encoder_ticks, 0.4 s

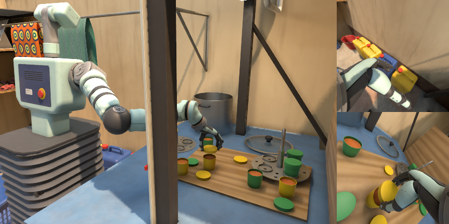R joints -37 57 40 101 69 -66 49, 242 -681 865, 0 0 -100, 69 -72 0, 53, tips 13 8 104, 18 74 105, 4 74 105. L joints 25 11 -30 132 49 -143 172, 435 80 929, 44 -57 -70, -47 -81 36, 81, tips 13 10 103, 18 -89 104, 3 -90 105. Torso joints 246. Base. Camera -625 -1011 1298, 82 50 -29, 52 -86 -2
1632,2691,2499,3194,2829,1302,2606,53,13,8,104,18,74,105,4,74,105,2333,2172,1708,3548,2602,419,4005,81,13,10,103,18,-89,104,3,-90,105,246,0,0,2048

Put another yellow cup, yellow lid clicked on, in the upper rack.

1652,2671,2468,3179,2795,1326,2595,37,16,48,93,17,46,101,3,58,103,2333,2171,1708,3549,2602,419,4005,81,13,10,103,18,-89,104,3,-90,105,246,0,0,2048
